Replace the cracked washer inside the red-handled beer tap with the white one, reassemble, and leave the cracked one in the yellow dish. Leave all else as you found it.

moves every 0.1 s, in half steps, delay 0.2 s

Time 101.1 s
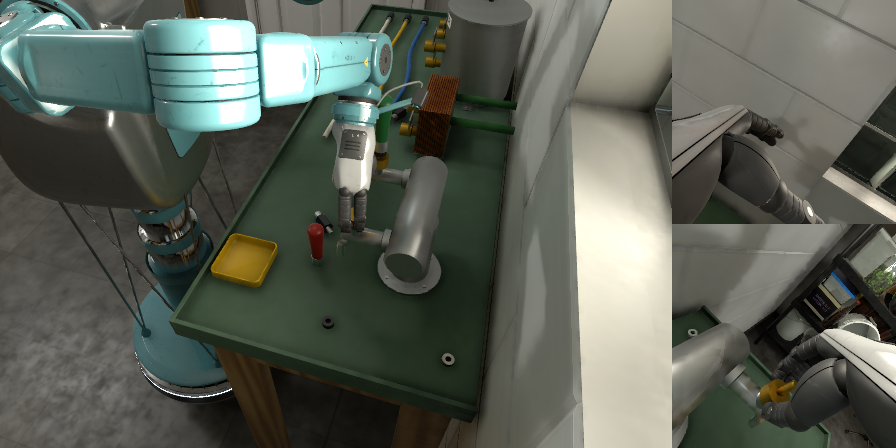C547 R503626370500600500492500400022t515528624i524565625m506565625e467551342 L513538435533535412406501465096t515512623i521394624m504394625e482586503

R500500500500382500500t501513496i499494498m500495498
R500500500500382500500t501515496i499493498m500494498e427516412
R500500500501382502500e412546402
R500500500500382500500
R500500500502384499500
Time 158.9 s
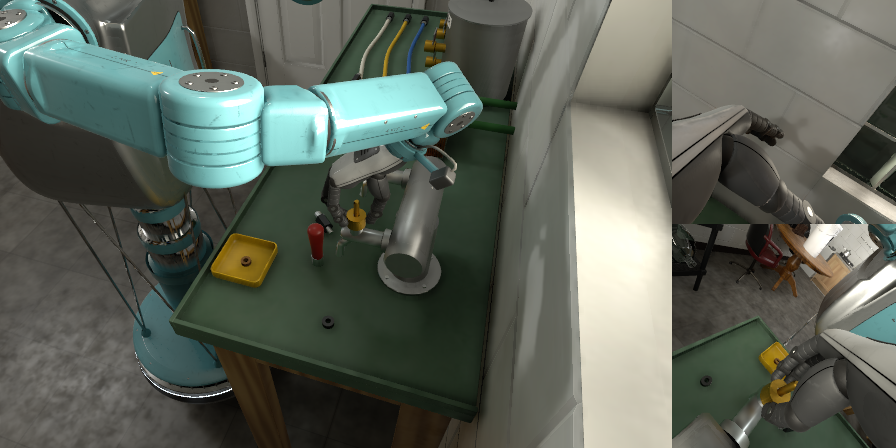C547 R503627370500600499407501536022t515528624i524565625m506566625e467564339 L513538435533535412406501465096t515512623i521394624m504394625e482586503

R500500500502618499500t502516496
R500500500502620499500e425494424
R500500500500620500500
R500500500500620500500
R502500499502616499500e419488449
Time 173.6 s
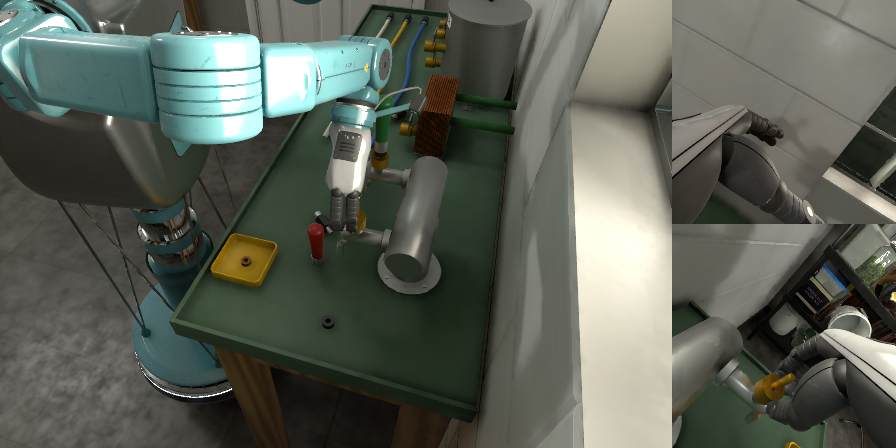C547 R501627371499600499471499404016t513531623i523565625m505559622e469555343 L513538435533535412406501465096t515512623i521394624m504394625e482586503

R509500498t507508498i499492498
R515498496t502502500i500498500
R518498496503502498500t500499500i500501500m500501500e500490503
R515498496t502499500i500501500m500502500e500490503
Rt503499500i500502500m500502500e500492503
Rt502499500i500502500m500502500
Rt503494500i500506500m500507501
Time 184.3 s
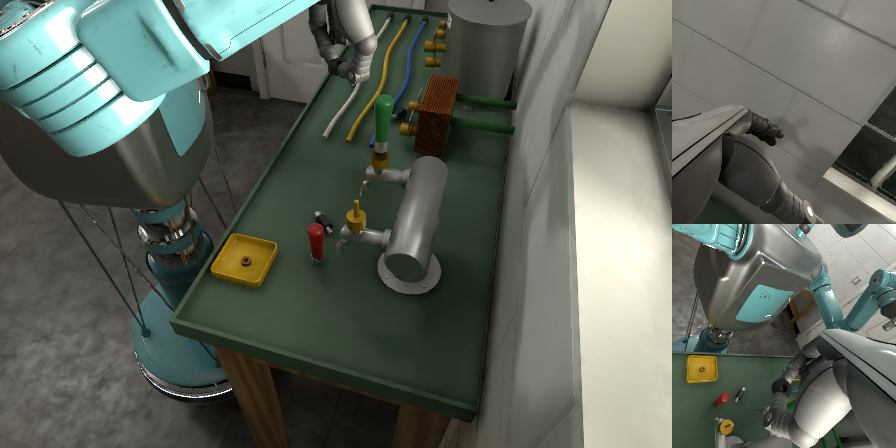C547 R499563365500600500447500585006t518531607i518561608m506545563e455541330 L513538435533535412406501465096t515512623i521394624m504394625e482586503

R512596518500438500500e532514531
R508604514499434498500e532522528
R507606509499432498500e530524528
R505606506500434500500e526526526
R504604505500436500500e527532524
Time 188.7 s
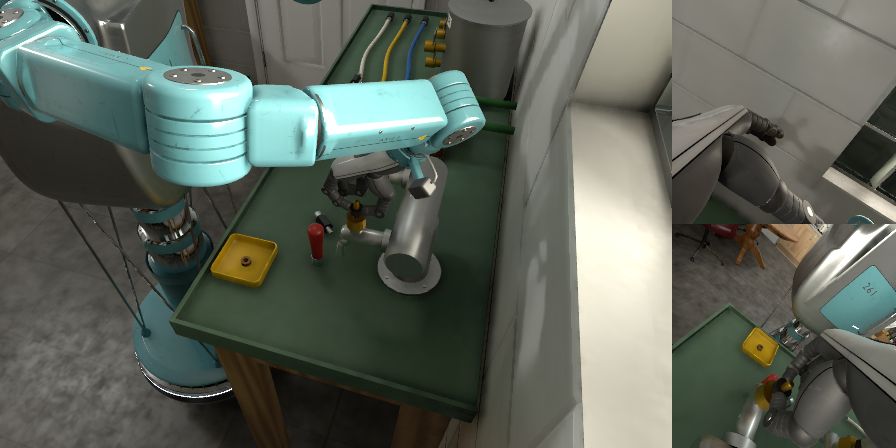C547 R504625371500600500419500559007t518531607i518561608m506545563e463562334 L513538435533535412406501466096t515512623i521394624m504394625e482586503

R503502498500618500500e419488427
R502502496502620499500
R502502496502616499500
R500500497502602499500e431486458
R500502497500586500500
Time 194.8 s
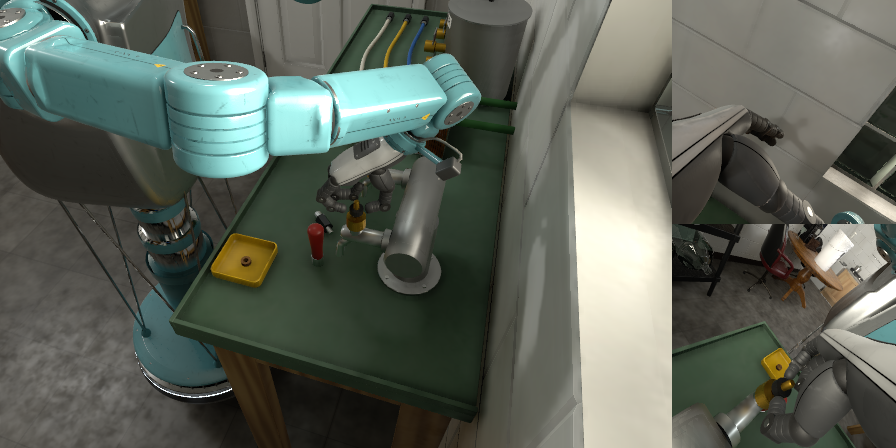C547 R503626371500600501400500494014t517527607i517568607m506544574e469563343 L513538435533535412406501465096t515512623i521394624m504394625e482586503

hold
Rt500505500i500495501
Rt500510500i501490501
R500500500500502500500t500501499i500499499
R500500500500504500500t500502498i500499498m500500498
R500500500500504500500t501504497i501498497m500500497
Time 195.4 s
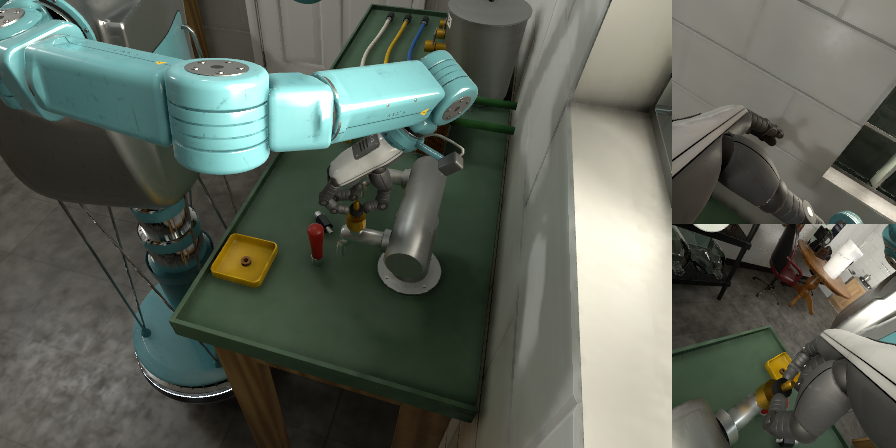C547 R503626371500600500400500493007t517531607i518563609m506544574e469562343 L513538435533535412406501465096t515512623i521394624m504394625e482586503

R500500500500506500500i501496498m500500497
R500500500500514500500t501506498i501495499m500500497
R500500497500530500500t501506498m500500497
R500500497499564498500m500500497e483502472
R502500499499598498500i500495498m500500497
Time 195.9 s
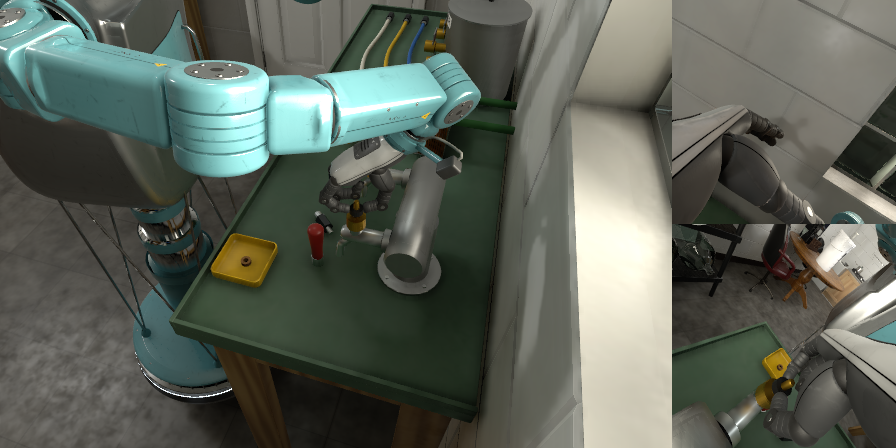C547 R503626371500600500400500506007t517531606i518563607m506544570e469563342 L513538435533535412406501465096t515512623i521394624m504394625e482586503

R502500499500616500500m500500497e455502436
R500500497501620502500t501506497i501495498m500500497
R500500497503620500500e424498420
R500500497502620499500m500500497
R500500497500620500500e414488433
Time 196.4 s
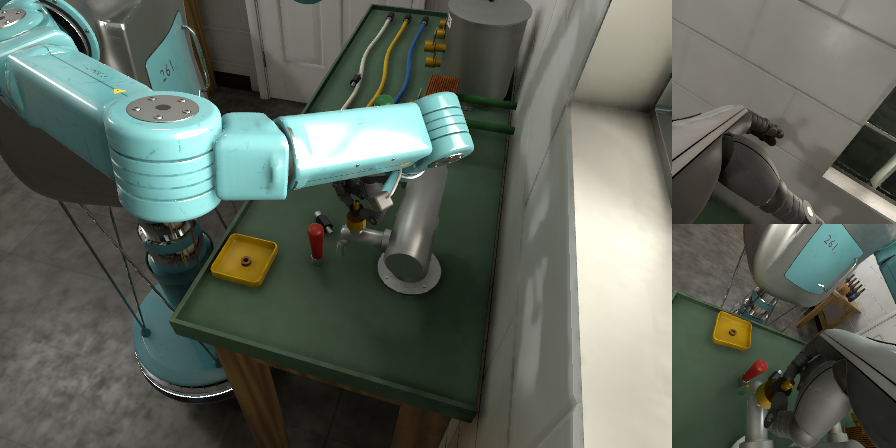C547 R504626371500600499452501588006t517531606i518562607m506544565e456563325 L513538435533535412406501466096t515512623i521394624m504394625e482586503

R500500497500618500500
R499500498502604499500m500501499
R499500498503590498500
R497500500502580499500
R497500500500576500500
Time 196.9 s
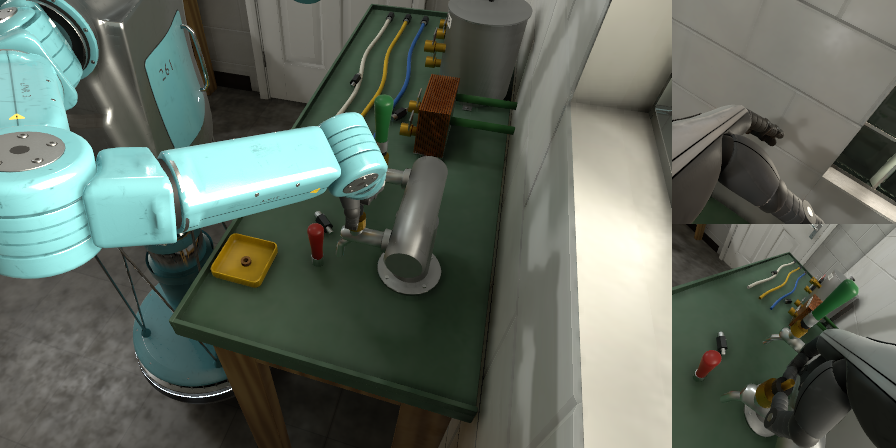C547 R504626370500600499554501584007t517532606i518563607m506545563e436561312 L513538435533535412406501466096t515512623i521394624m504394625e482586503

R497500502500574500500
R497500502500572500500e488514494 Le501500502
R498500501500576500500
R500500500500582500500
R498500501499586498500
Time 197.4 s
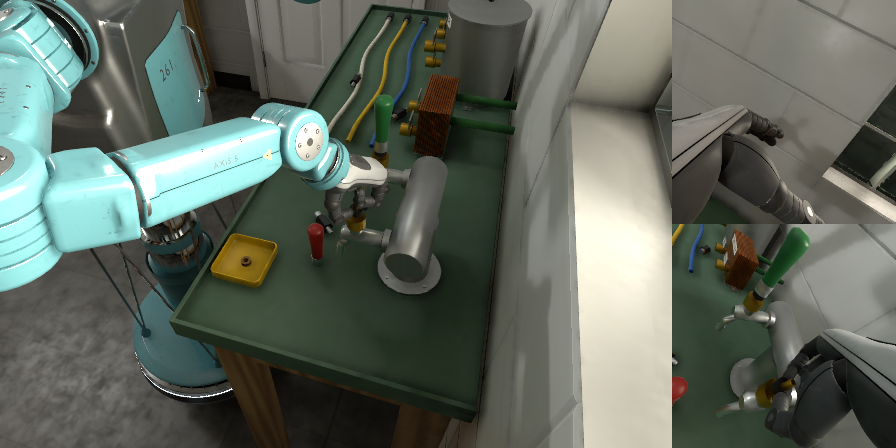C547 R504626369499600500596501529007t516532606i518563607m506545563e432562310 L513538435533535412406501465096t515512623i521394624m504394625e482586503

R500500503499598498500
R500500503500612500500
R501500502500618500500e599492567
R501500502498620501500
R501500502498620501500e590500581
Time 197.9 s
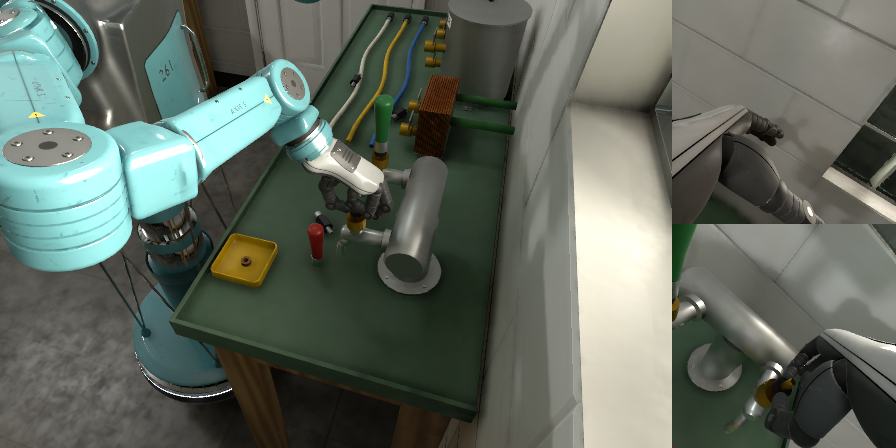C547 R503626370500600501584501446007t516532606i518562607m506545563e448561319 L513538435533535412406501465096t515512623i521394624m504394625e481586504

R500500503498620501500e578484581
R500500503497620502500e564456584
R501500502497616502500e552446584
R501498502498590501500e532464559
R503498500498558501500e517484535
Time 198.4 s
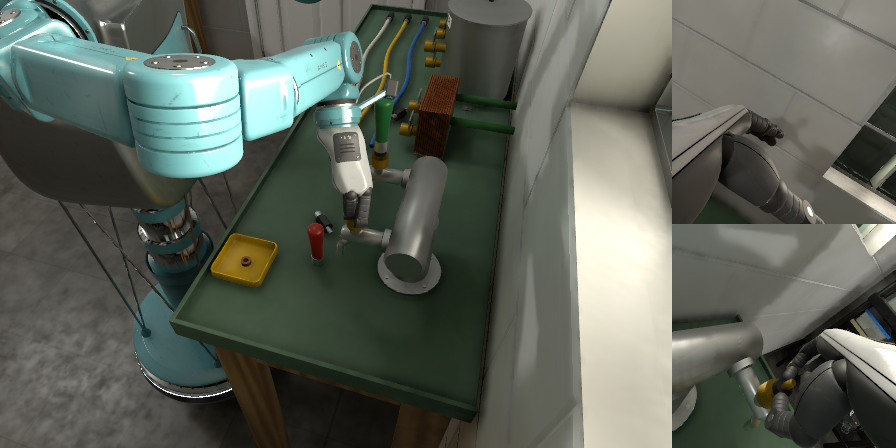C547 R503626370501600500483500401007t516531606i518563607m506545563e467554340 L513538435533535412406501465096t515512623i521394624m504394625e482586503

R502498499500528503500
R502498499501510502500t503506498
hold
hold
R502500499498498501500t501504499i500497499
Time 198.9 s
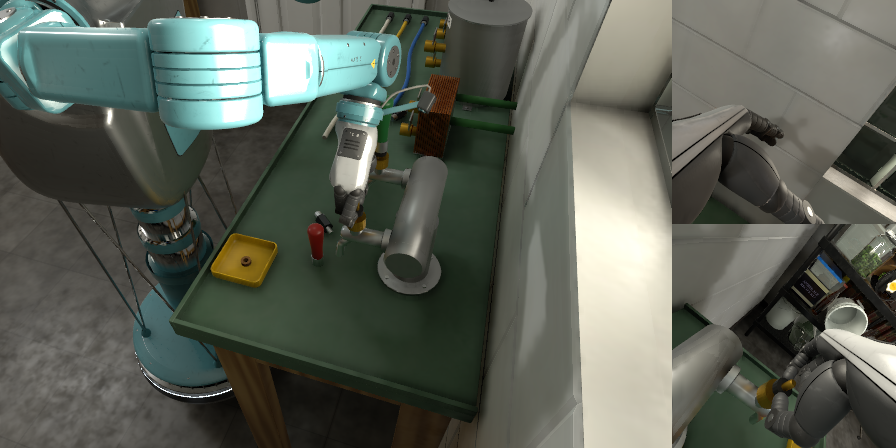C547 R503626371501600500465501406007t517531606i518563607m506545563e469552344 L513538435533535412406501465096t515512623i521394624m504394625e482586503

R502500499498494501500t500501500i500499500
R500500497501486502500t499499500i500501500
R500500497501470502500t500498500i500502500
R500500497500434503500t500498500i500502500e483484478
R500500497498400501500t500497500i500503500
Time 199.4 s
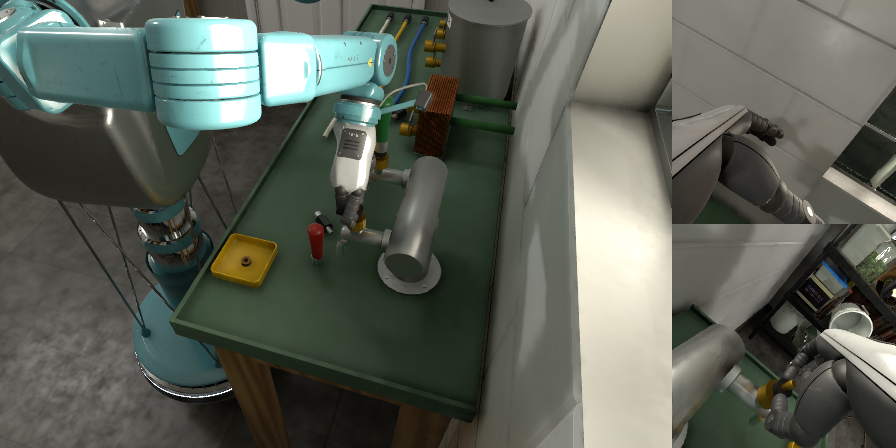C547 R503626370501600500482500402010t516530607i518564608m506545563e468552343 L513538435533535412406501465096t515512623i521394624m504394625e482586504

R500500497500384500500t500497500e455480444
R499500498501382502500t500498499
R502500499501382502500m500499505e427514415
R502500499500382500500t501500500m500499506e411542404
R503500498502382499500i499501500m500500506
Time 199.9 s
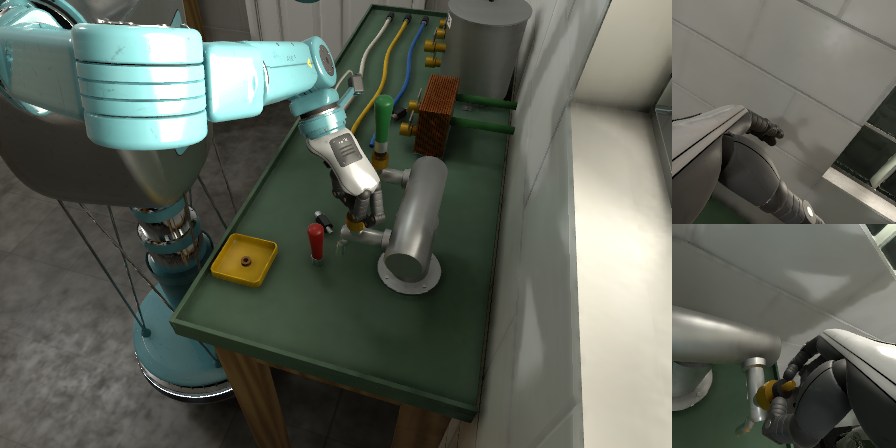C547 R503626370499600500571501429014t516527606i518567608m506545564e455550327 L513538435533535412406501466096t515512623i521394624m504394625e481586504

R503500498502384499500m500500506
R504498499500396497500m500500506
R504500499500410500500
R504500499501418502500e470496488 Le502500499
R503500500500424500500
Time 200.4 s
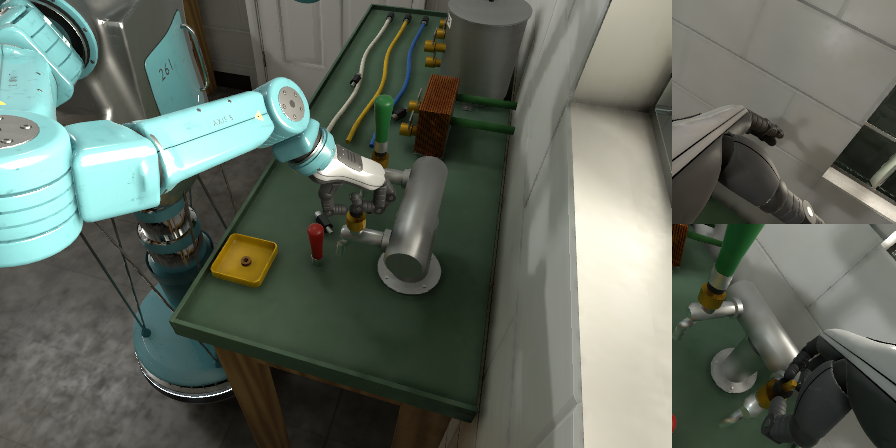C547 R503626370499600499598501521014t517527607i517568608m506544573e434557311 L513538435533535412406501466096t515512623i521394624m504394625e481586504

R503498500502430499500e493510495
R503500500502432499500
R502502499500430500500
R501500502500426500500
R501498504500422500500
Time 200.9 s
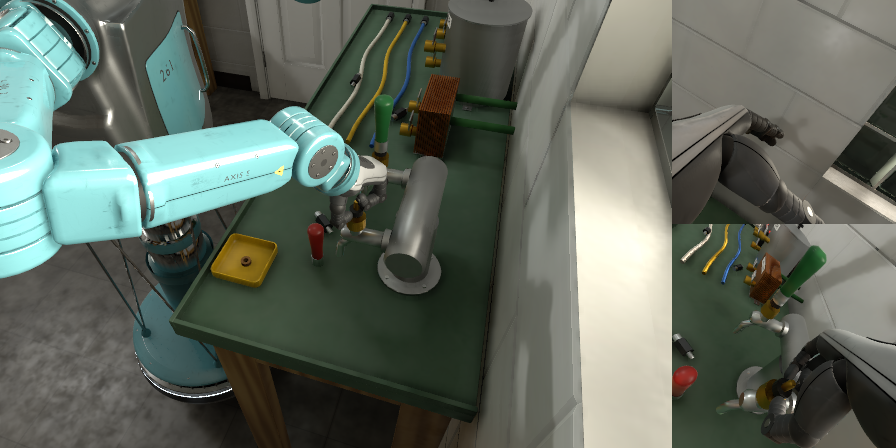C547 R504626370499600500564501577014t517527607i517568608m506544574e434559311 L513538435533535412406501465096t515512623i521394624m504394625e482586503

R500500503500412500500
R498500504500396500500
R499500506500384500500e582510555
R499500506500380500500
R498500504500380500500e583504575
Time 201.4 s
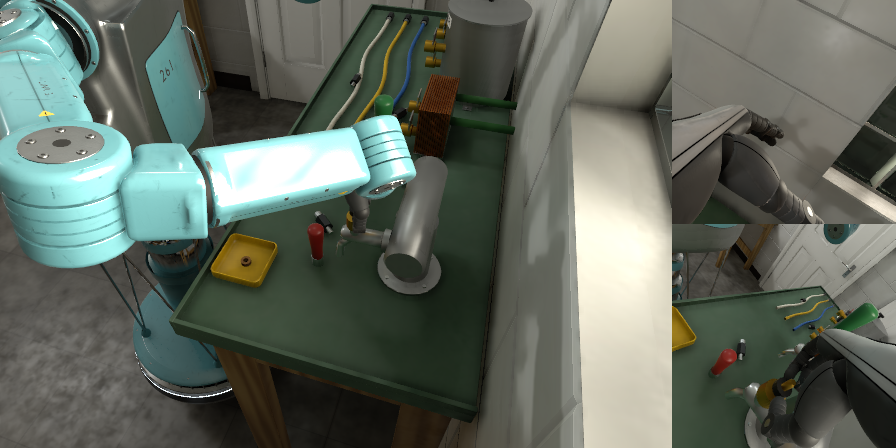C547 R504626370500600500481500598014t517527607i517568608m506544574e449563320 L513538435533535412406501465096t515512623i521394624m504394625e482586503

R498502501500380500500
R497500500499380498500e563494575
R497500500497380500500
R499500498496398498500
R499500498497430500500
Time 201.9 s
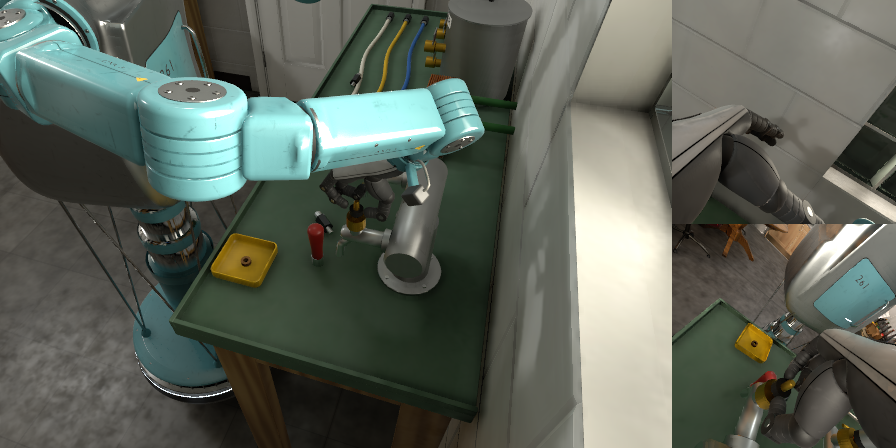C547 R503626371500600501402499518014t517527607i517568608m506544574e467563339 L513538435533535412406501465096t515512623i521394624m504394625e482586503

R500500497497462500500e507490515
R500500497499484498500
R500500500499496498500
hold
hold
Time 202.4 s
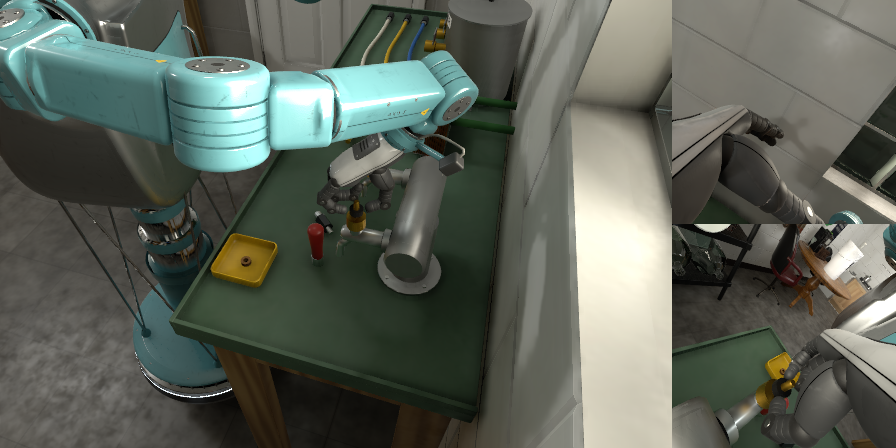C547 R503626371500600500400500492014t517527607i517568608m506544574e470562343 L513538435533535412406501465096t515512623i521394624m504394625e482586503

Rt501506500i501494500
R500500500500502500500t501511500i501489500
R500500500500504500500t500502499i500498499
R500500500500506500500t500502498i500499498m500500498
R500502500500514500500t501504497i501497497m500500497
R500500500500530500500m500500497
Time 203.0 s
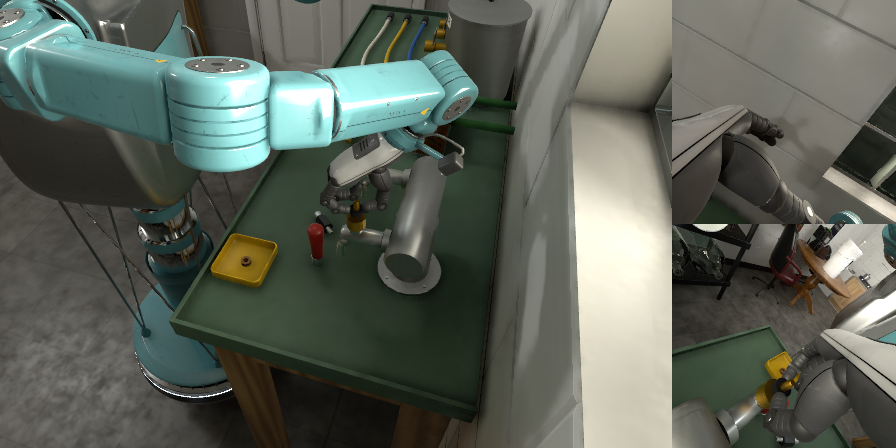C547 R503626371500600500400500495008t517531606i518563607m506544574e469562343 L513538435533535412406501465096t515512623i521394624m504394625e482586503

R502500499500566500500t501506498i501495499m500500497
R502500499500600500500m500500497e471504454
R502500499500616500500m500500497
R502500499500618500500t501506498m500500497e439498426
R500500497502618499500m500500497
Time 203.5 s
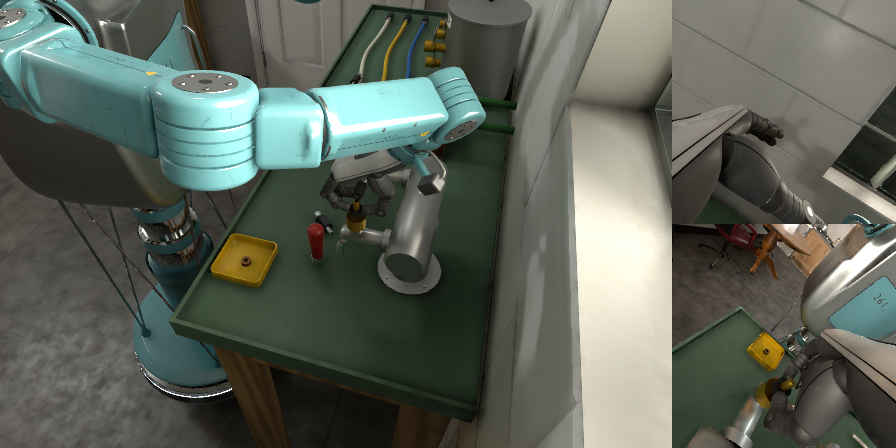C547 R504626371500600499413500550006t517532606i518562607m506544569e463563334 L513538435533535412406501466096t515512623i521394624m504394625e482586503

R500500497502620499500m500500497e416492424
R500500497500620500500
R500500497500616500500m500500497
R499502498502602499500e428486458
R499502498502588499500
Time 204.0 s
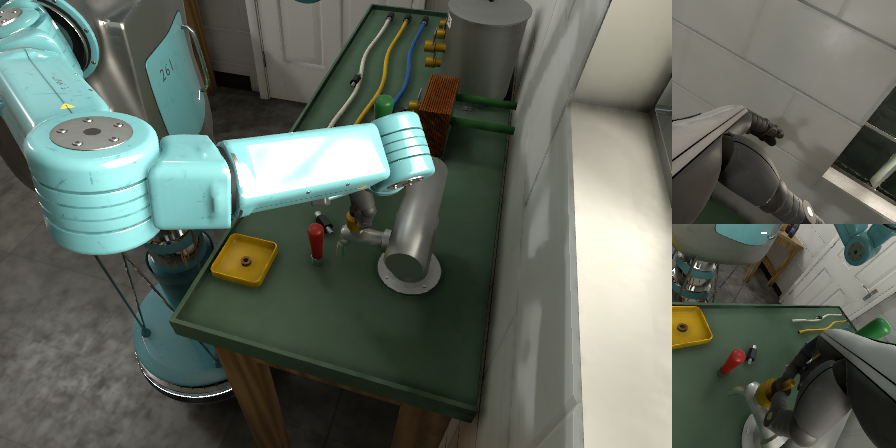C547 R504626370499600499505501600006t517532606i518562607m506544565e443562315 L513538435533535412406501466096t515512623i521394624m504394625e482586504

R499500498502580499500
R497500500500576500500
R498502501500572500500e478510489 Le501500502
R498502501500570500500e487528493 Le501498502
R498502501500576500500e498530497
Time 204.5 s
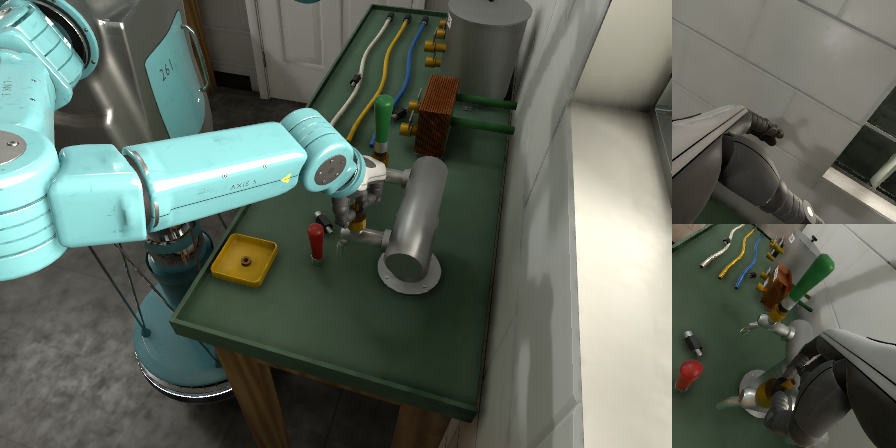C547 R504626370499600499574501567006t517532606i518562607m506544563e432560310 L513538435533535412406501466096t515512623i521394624m504394625e482586504

R498500501500586500500
R498500501500594500500
R498502501500604500500
R498502501500614500500e589496551
R500502500498620501500
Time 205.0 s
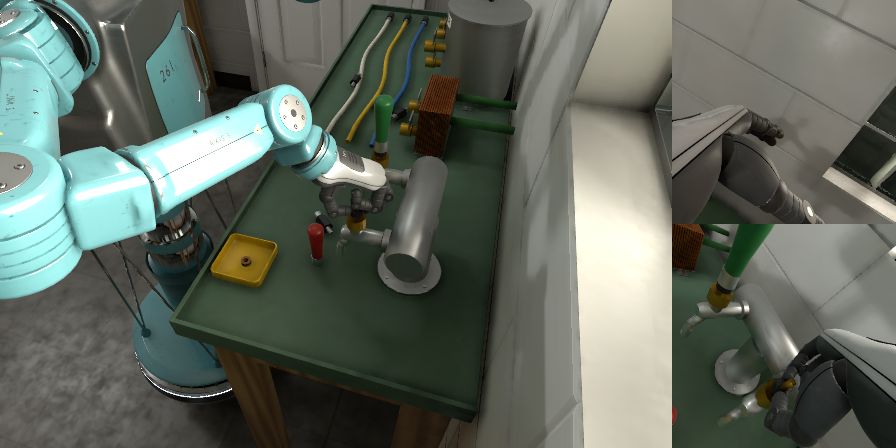C547 R503626370500600500600501496006t517532606i518562608m506544563e438564313 L513538435533535412406501465096t515512623i521394624m504394625e482586504

R501500502498622501500e600498574
R500502503498622501500e592494583
R500502503497620502500e577466584
R500502503498620504500e564446587
R500500503498616504500e547444578
